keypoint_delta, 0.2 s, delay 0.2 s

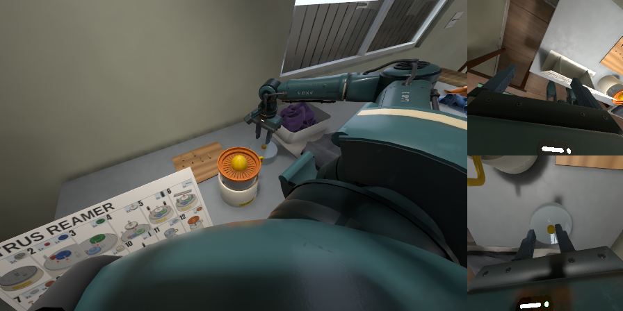R 124 442 496, 2 100 2, -72 0 69, 40. L -552 132 65, 0 100 0, 74 0 67, 110. Base. Head -42 48. Camera 1385, 0 74 67, 100 0 0

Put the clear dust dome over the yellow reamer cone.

R527546539491501494489500491 L500500500 B500500500
